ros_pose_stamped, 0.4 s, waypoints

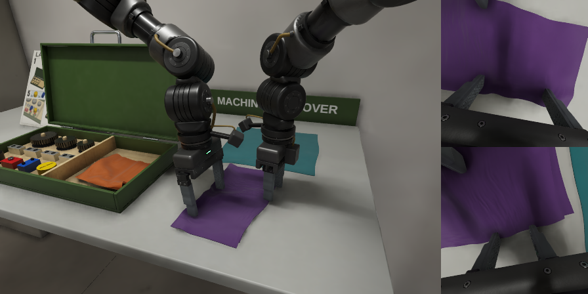R 488 -66 14, 0 1 -100, 100 9 0, 50. L 379 40 15, 2 -14 -99, -100 -9 0, 100. Base. Camera -8 -280 367, 73 53 -42, 58 -82 -2
right_pose: {position: {x: 0.4881, y: -0.0659, z: 0.0141}, orientation: {x: -0.674, y: -0.738, z: -0.002, w: 0.004}}
right_gripper: {position: 0.0503}
left_pose: {position: {x: 0.3795, y: 0.0399, z: 0.0154}, orientation: {x: 0.735, y: -0.674, z: 0.054, w: 0.046}}
left_gripper: {position: 0.1001}
base: {forward: 0.0000, left: 0.0000, turn_left: 0.000}

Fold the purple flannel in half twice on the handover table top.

right_pose: {position: {x: 0.4870, y: -0.0676, z: 0.0385}, orientation: {x: -0.675, y: -0.738, z: -0.001, w: 0.001}}
left_pose: {position: {x: 0.3822, y: 0.0416, z: 0.0380}, orientation: {x: 0.735, y: -0.674, z: 0.051, w: 0.045}}
